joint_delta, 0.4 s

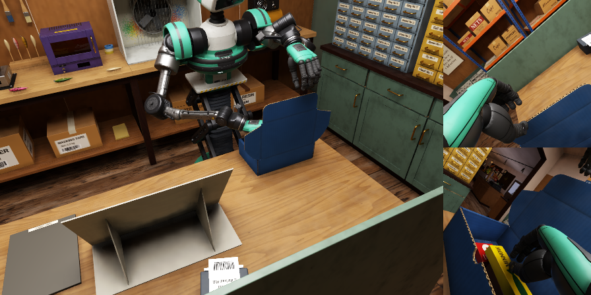R joints 42 34 -45 98 59 -29 -13, 586 -10 870, 37 41 -83, 56 62 55, 4, tips 15 38 124, 21 57 125, 4 57 125, -13 57 121, -28 59 109. L joints 87 14 -49 80 30 -88 41, 666 34 1133, 27 -1 -96, -96 5 -27, 30, tips 15 -24 124, 21 -69 125, 4 -69 125, -13 -70 122, -28 -73 109. Torso joints 230. Base. Camera 1452 -563 1584, -76 29 -58, 40 92 -6

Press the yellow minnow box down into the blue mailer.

R498498496491504508491504t500496501i500500500m500500500r500500500l500501500 L500500500498500501499499t500500500i500500500m500500500l500500500 B500500500
